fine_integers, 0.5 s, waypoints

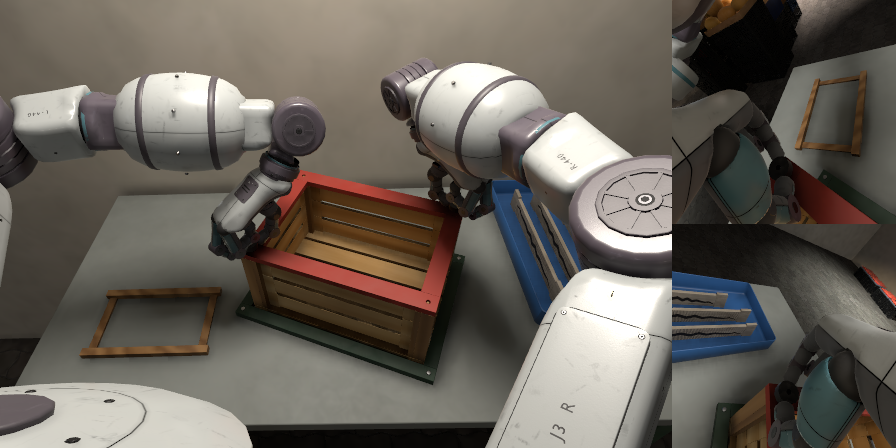R 831 -157 186, 0 0 -100, -42 -91 0, 12, tips 23 35 134, 26 78 135, 9 55 79. L 611 172 185, 0 0 -100, 86 -50 0, 12, tips 25 -35 133, 26 -78 135, 9 -56 79. Base. Camera 191 -175 764, 65 28 -71, 36 -93 -3
83129,-15719,18608,-30640,6808,-25,1168,2326,3455,13406,2645,7828,13538,890,5499,7932,61088,17240,18544,27244,15638,-55,1180,2453,-3501,13343,2623,-7824,13517,865,-5619,7850,0,0,0

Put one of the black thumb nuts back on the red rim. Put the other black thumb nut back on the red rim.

83209,-15969,18892,-31342,-977,60,1993,2361,2781,13369,2541,8437,13472,890,5450,8227,61222,17157,18699,22531,21913,-48,2055,2437,-2778,13340,2516,-8555,13528,866,-5574,8151,96,-10,-1
